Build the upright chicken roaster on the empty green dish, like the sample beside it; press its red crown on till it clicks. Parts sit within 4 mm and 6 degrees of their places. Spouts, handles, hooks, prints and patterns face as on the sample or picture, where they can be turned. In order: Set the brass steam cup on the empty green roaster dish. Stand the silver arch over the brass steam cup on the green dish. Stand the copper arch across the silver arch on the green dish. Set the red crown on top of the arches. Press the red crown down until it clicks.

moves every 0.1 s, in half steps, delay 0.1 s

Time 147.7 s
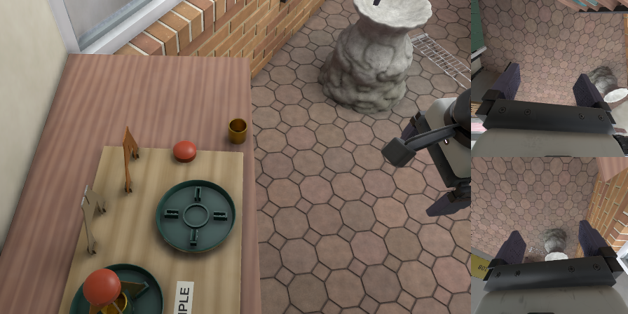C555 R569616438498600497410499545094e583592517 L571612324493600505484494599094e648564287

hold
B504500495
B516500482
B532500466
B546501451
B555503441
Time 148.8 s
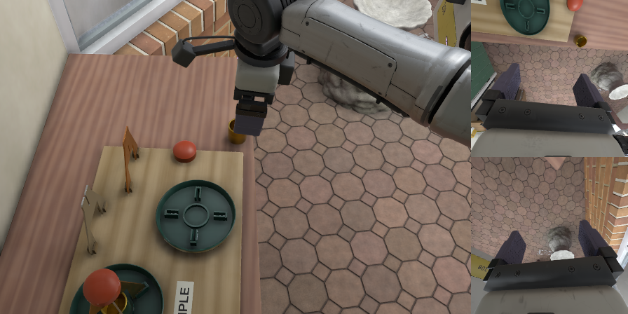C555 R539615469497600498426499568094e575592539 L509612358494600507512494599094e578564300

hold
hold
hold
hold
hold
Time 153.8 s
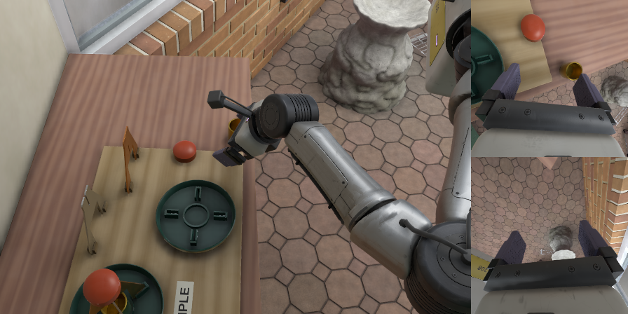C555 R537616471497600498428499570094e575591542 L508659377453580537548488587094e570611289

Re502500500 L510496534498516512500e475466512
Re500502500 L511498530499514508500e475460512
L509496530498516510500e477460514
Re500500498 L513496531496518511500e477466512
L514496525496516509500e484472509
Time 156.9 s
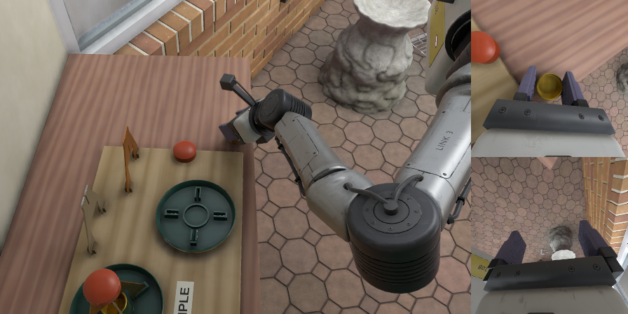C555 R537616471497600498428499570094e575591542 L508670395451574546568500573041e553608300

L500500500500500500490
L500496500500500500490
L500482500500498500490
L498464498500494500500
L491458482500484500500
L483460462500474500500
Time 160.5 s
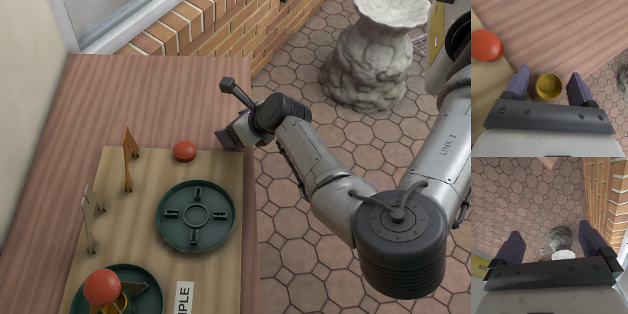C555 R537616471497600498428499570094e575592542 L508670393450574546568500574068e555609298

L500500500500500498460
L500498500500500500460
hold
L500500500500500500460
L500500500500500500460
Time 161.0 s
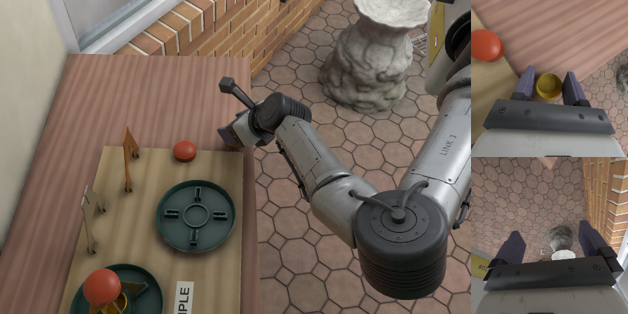C555 R537616471497600498428499570094e575592542 L508670393451574546568500574045e556609298

L500500500500500500460
hold
L500498500
L500482500500498500500
L498464498500494500500
L491456482500484500500
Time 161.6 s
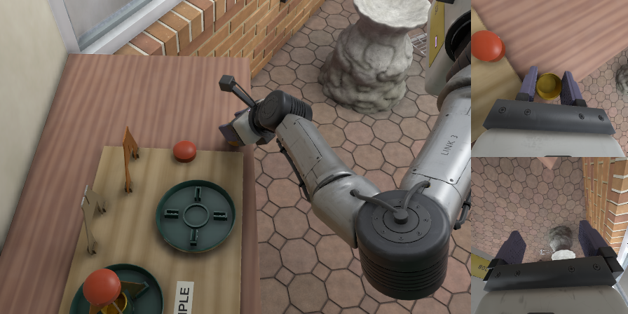C555 R537616471497600498428499570094e575592542 L508668393450574545567500574041e556609298

L483460462500474500500
L476468445500468500500
L474478432500464500500
L471482425500462500500
L469486425498464500500
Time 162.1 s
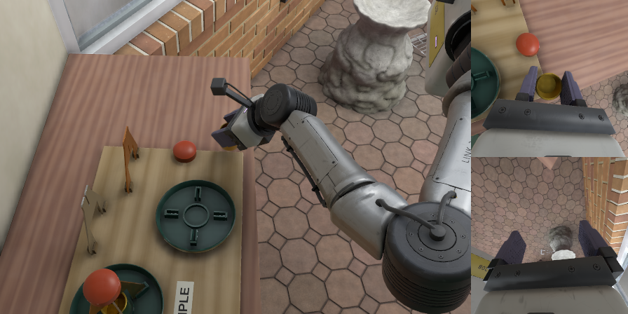C555 R537616471497600498428499570094e575592542 L503659380440574531545499589041e562608294

L469488425498464502500
L469490425500462502500
L471490424500462500500
L471490424500462500500
L471494424500464500500
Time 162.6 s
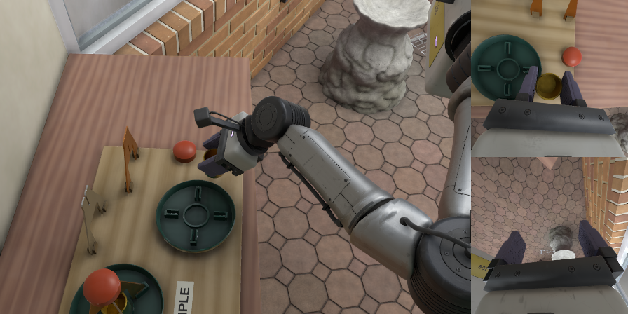C555 R537616471497600498428499570094e575592542 L495656360434574509513500599041e570608289

L471496425500464500500
L473500426498464500500
L474506432498466500500
L482516452500474500500
L490524476500484500500
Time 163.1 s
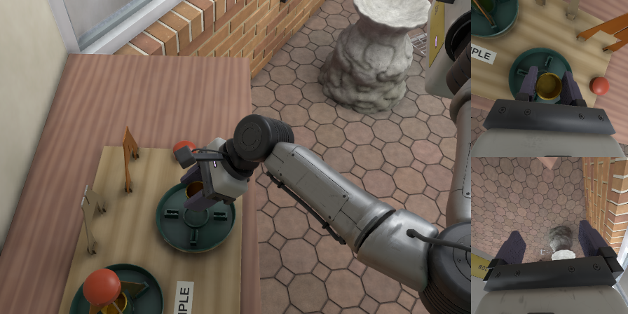C555 R537616471497600498428499570094e575592542 L488657341434574487480500598041e573609288

L498520491
hold
L500502500
hold
hold
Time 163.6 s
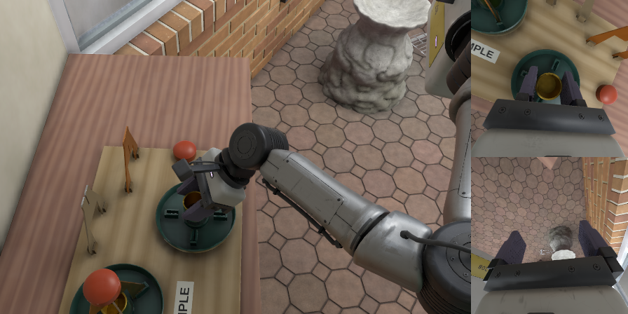C555 R537616471497600498428499570094e575592542 L487660339435574484476500597041e572609288

hold
L502502502
L501506504500500502500
L500510502
L500512500
L500514500
L500514500
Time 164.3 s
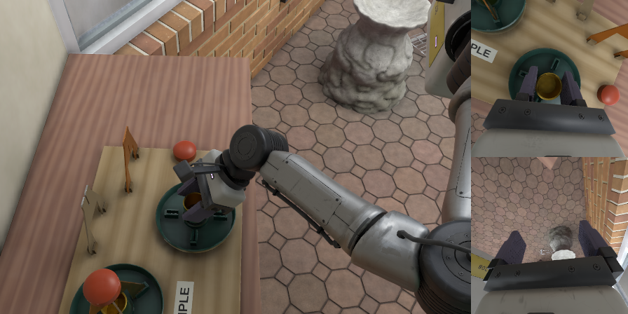C555 R537616471497600498428499570094e575592542 L487663339434574484476500597041e572609289

L500514500
L500514500
L500510500
hold
hold
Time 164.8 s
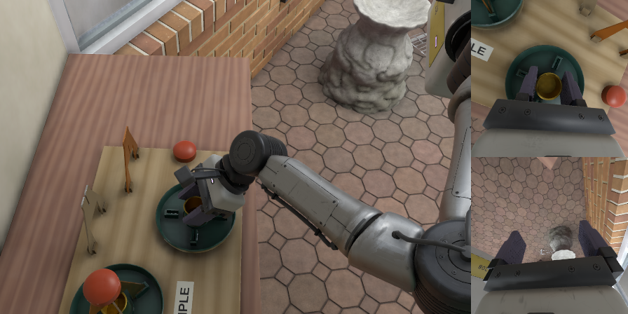C555 R537616471497600498428499570094e575591542 L487666339434574484476500597041e571610289

L500502500500500500500
L502500500
hold
L500500500
hold
L500500500
hold
hold
hold
L500500500500500500514
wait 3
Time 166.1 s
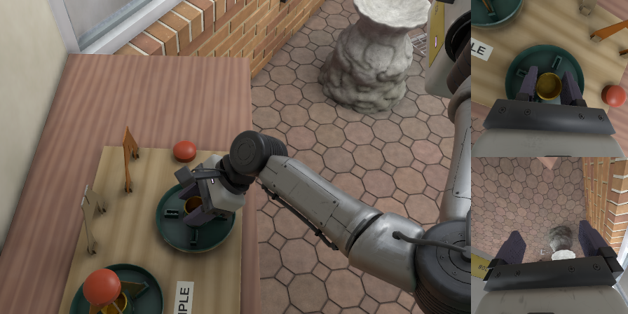C555 R537616471497600498428499570094e575592542 L487666339434574484476500597041e571610289

hold
hold
hold
L500490500
L500474500
L498460498500492500500
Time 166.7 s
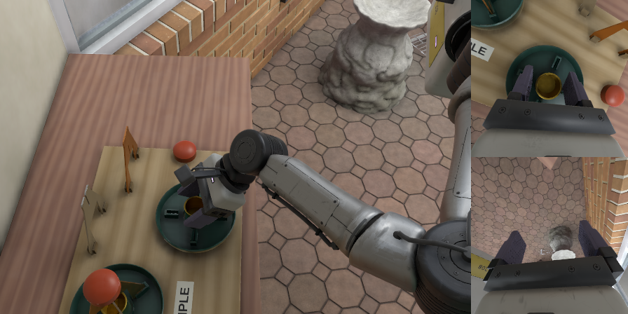C555 R537616471497600498428499570094e575592542 L487664339434574484476500597055e571610289

L496452497500482500481
L486450499500472500500
L474454499498466500500
L465462500498464502500
L459466501500462502500
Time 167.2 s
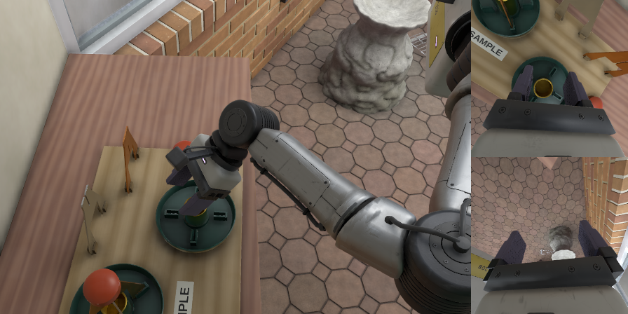C555 R537616471497600498428499570094e575592542 L483652339439574470456500590051e567608291

L457472502500462500500
L457474502498464500500
L457476502498464502500
L455478502498462502500e444484549
L455480504500464502500
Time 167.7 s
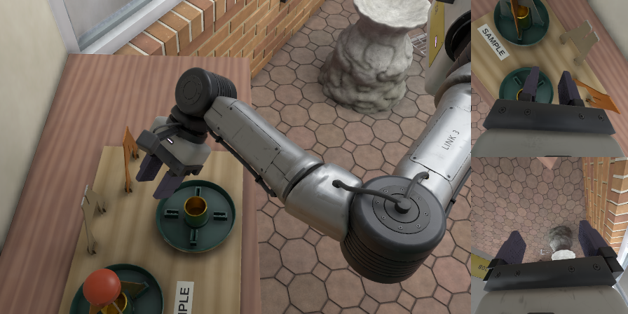C555 R537616471497600498428499570094e575592542 L472645339452573451428500570036e552606301

L455480504500464502500
L455482504500464500500
L454482506498464500500
L454484506498464500500
L454486506498464502500
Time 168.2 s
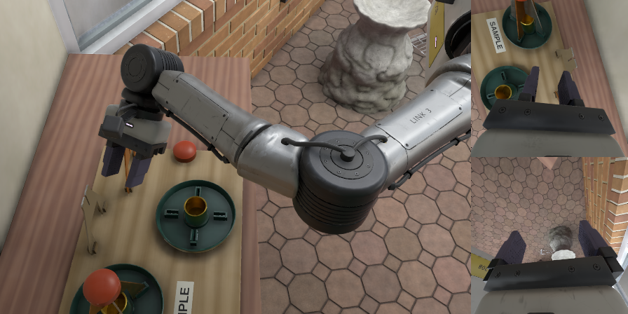C555 R537616471497600498428499570094e575592542 L460640340471572437409500542036e538603316

L452488505500464502500
L452490505500464502500
L456494506498466500500
L462500505498470500500
L475504503500480502500
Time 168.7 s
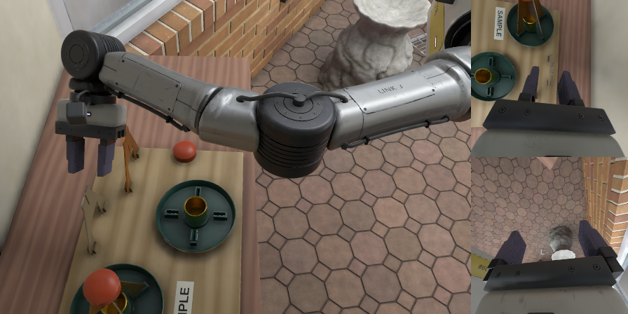C555 R537616471497600498428499570094e575592542 L448638342493572431401500510036e526603336

L490504500500492502500
hold
L500502498
hold
hold
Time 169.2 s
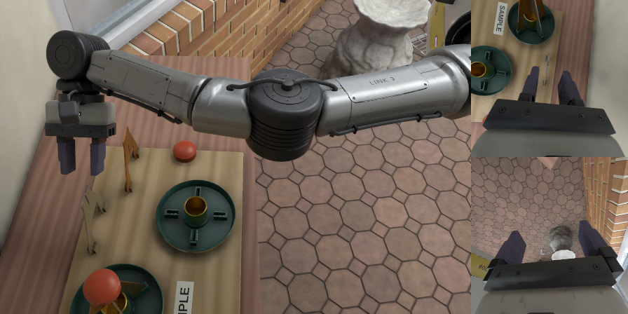C555 R537616471497600498428499570094e575592542 L446638342497572430400500504036e523603344

hold
hold
L498514498500500500487
L497530495
L498552491
L498564487500502500500
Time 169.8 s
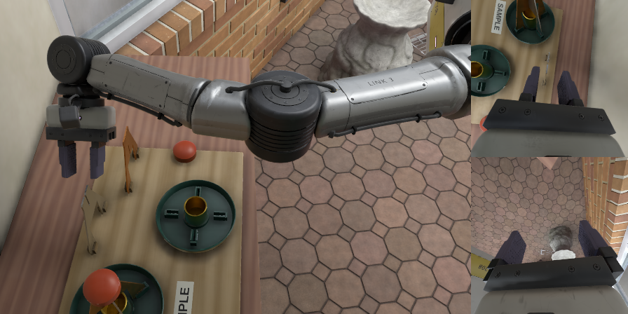C555 R537616471497600498428499570094e575592542 L445642341497572430400500504030e523605344

L499564486
L498554489
L499542494
L499530496
L501514496
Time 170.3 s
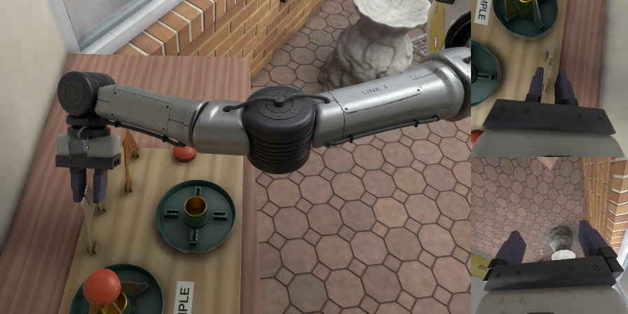C555 R537616471497600498428499570094e575592542 L445656339496572430400500505023e523612344

hold
hold
L498500500500500500477
hold
hold
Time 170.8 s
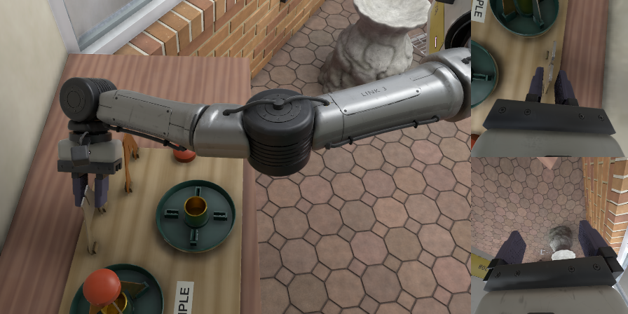C555 R537616471497600498428499570094e575592542 L445658338496572430400500505023e523613344

hold
hold
hold
L500496500500500500500
L500482500
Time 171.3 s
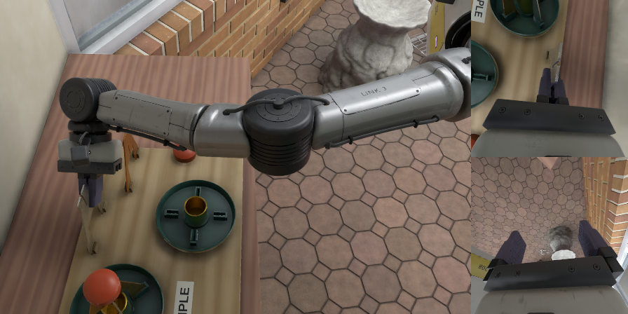C555 R537616471497600498428499570094e575592542 L445658338497572430400500505002e523613344

L500464500
L506448501
L518440503
L548448505
L576464506e532472425
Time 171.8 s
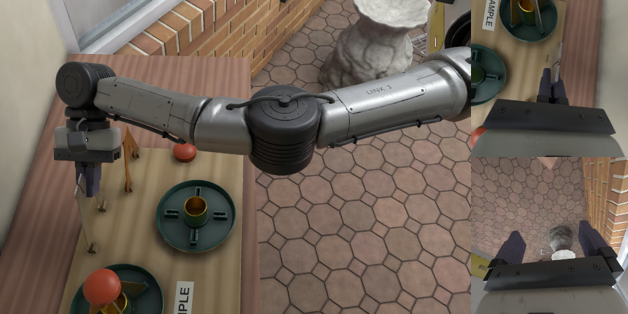C555 R537616471497600498428499570094e575592542 L446649339496572430400500505002e524608341

L596482508e542476418
L606496511e544470425
L607506514e542464437
L605514513e538464450
L600518510e534474458
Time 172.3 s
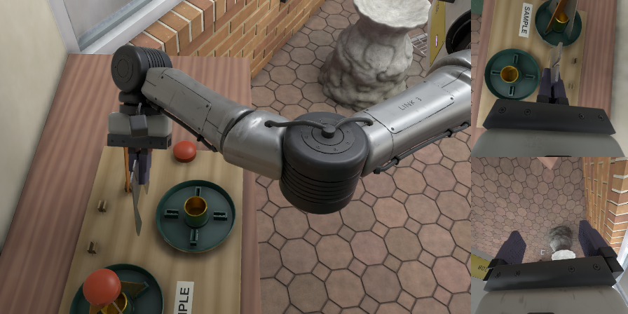C555 R537616471497600498428499570094e575591542 L471644341496571430400499505002e534600321

L590522509e529492465
L562526507
L534526504
L512516502
L502508500
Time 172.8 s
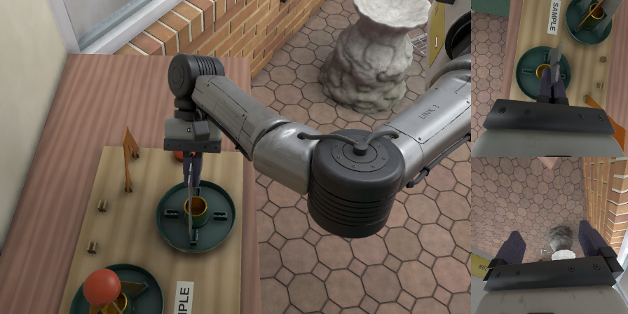C555 R537616471497600498428499570094e575592542 L490650343496572430400500505002e541599313

L500502500
hold
hold
hold
L500504500
L500508500498498500500
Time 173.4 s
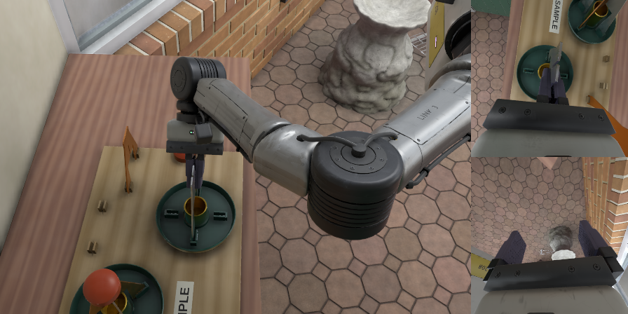C555 R537616471497600498428499570094e575592542 L490651343497572430400500505002e541599313

L500512500
L500512500
L500514500
L500516500
L500518500
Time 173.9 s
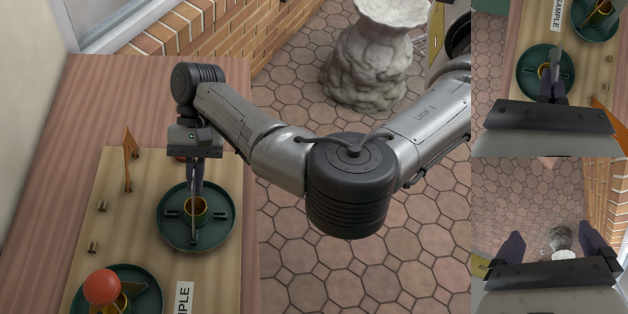C555 R537616471497600498428499570094e575592542 L490654343497571430400500504002e540600313

L500516500
L500510500
hold
L500504500500500500500
hold
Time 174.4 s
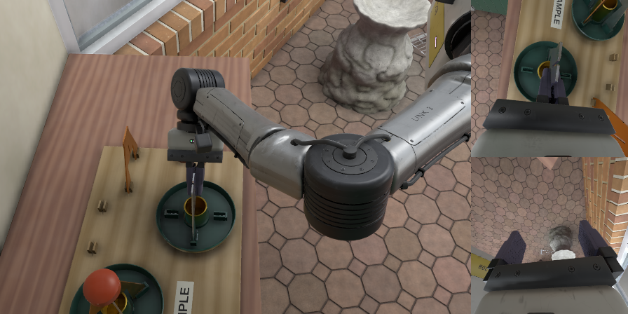C555 R537616471497600498428499570094e575592542 L490657343498571430400500504002e540601314

L500500502
hold
hold
L500500500
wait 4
L500500500500500500519
hold
hold
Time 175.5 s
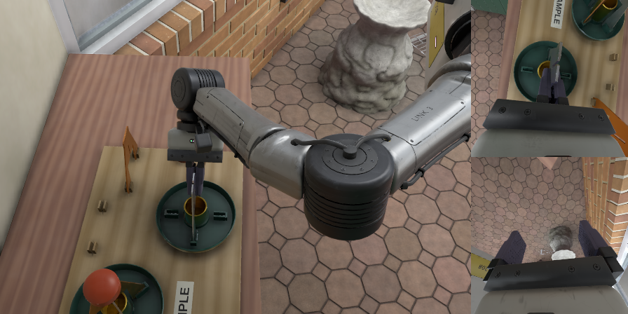C555 R537616471497600498428499570094e575592542 L490657343497571430400500504002e540601314

hold
hold
hold
hold
L499494506
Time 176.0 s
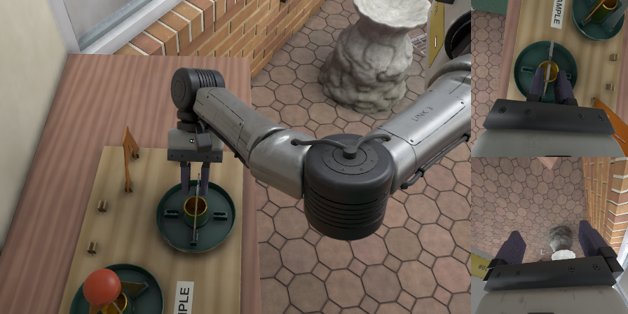C555 R537616471497600498428499570094e575592542 L490657343497571430400500504021e540601314

L501484514
L499466528e489480516
L497448538498500500515e485458526
L482434543e478440543
L461430544498500500500e473436556
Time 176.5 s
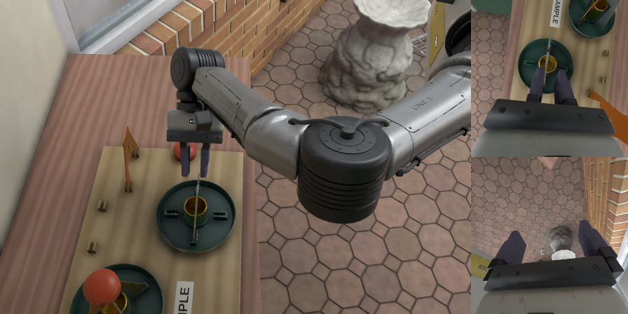C555 R537616471497600498428499570094e575592542 L490649350497571430400500504021e538597317

L443438546498500500500e467450567
L427454552496500501500
L420470556496500501500
L420484558
L420496556498500502500
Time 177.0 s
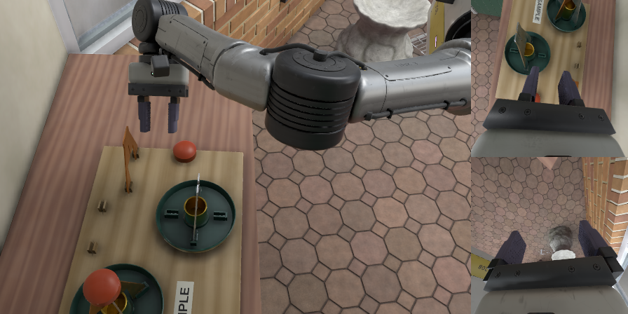C555 R537616471497600498428499570094e575592542 L473636363498569428400500503036e529586335

L425506553496500501500
L439514544
L460520531
L477518516
L491510504
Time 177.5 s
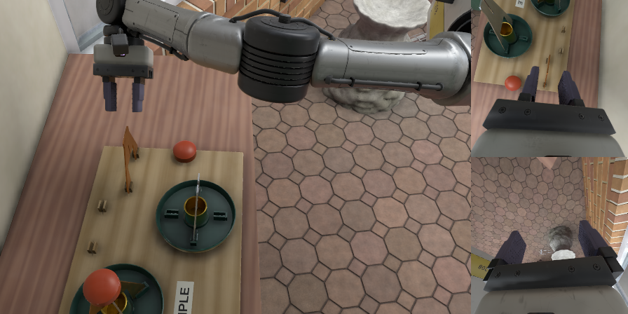C555 R537616471497600498428499570094e575592542 L457638375498568426400500503036e521590357

L498504500
hold
hold
L500502500498500500487
L501514496
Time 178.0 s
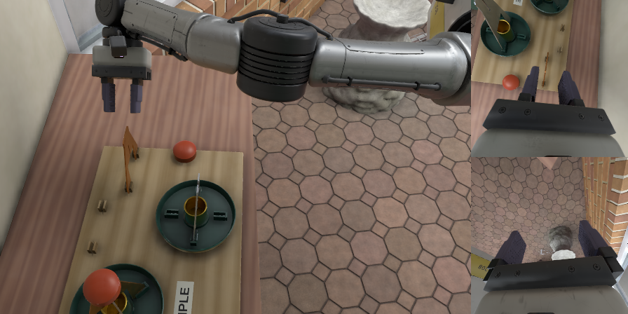C555 R537616471497600498428499570094e575592542 L457639375497567426400500503036e520591359

L501530494500502500500
L502550490
L500562488
L500562488
L500554490
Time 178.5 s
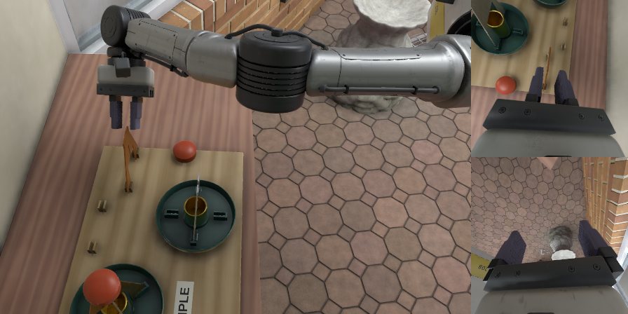C555 R537616471497600498428499570094e575592542 L457650373497567426400500504023e520596358

L499540492
L501528494
L501516496
hold
hold
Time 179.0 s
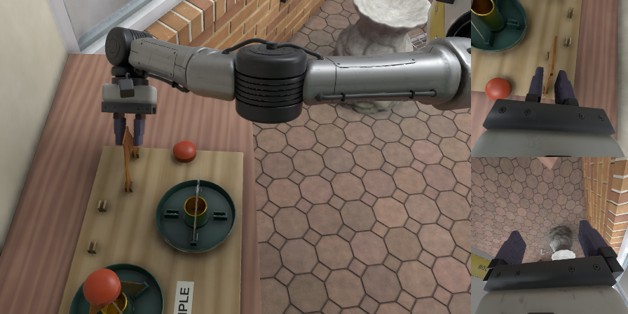C555 R537616471497600498428499570094e575592542 L457658371497567426400500504023e519601358

L500498500500500500477
hold
hold
hold
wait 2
L500498500
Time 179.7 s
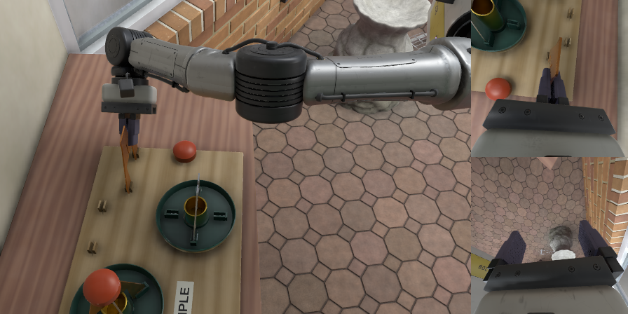C555 R537616471497600498428499570094e575592542 L457658371497567426400500504002e519601357

L500482500
L500462502500502500500e505470497
L500446502500514500500
L501438504500528500500
L509434504500534500500
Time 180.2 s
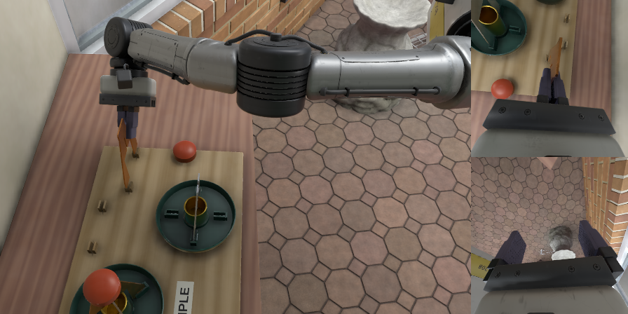C555 R537616471497600498428499570094e575592542 L457651372494567426400500508002e520596356

L518438503498536500500
L526444501498538500500
L531448498500538500500
L538454493500536500500
L543460488500536500500
